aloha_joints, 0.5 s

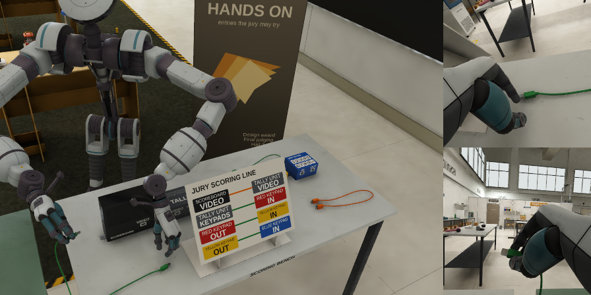R joints 86 22 -94 78 -26 -16 139, 876 173 250, 34 71 -61, 78 16 61, 8, tips 21 43 153, 30 72 155, 6 71 154. L joints 101 58 -122 96 42 -59 123, 729 448 51, 17 -14 -98, -56 -83 2, 11, tips 21 -36 153, 23 -80 155, 8 -54 93. Torso joints 556. Base. Camera 1728 682 1268, -81 -3 -58, -9 99 6
[1.760, 1.016, -2.136, 1.682, 0.738, -1.026, 2.151, 0.09, 0.021, -0.036, 0.153, 0.023, -0.080, 0.155, 0.008, -0.054, 0.093, 1.508, 0.388, -1.648, 1.357, -0.456, -0.276, 2.418, 0.07, 0.021, 0.043, 0.153, 0.030, 0.072, 0.155, 0.006, 0.071, 0.154, 0.556, 0.000, 0.000, 0.000]

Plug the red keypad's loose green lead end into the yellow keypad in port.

[1.687, 1.153, -2.113, 1.647, 0.441, -0.638, 2.236, 0.10, 0.021, -0.036, 0.153, 0.023, -0.080, 0.155, 0.008, -0.054, 0.093, 1.505, 0.386, -1.647, 1.353, -0.458, -0.274, 2.419, 0.00, 0.024, 0.066, 0.145, 0.029, 0.055, 0.149, 0.006, 0.065, 0.151, 0.557, 0.000, 0.000, 0.000]
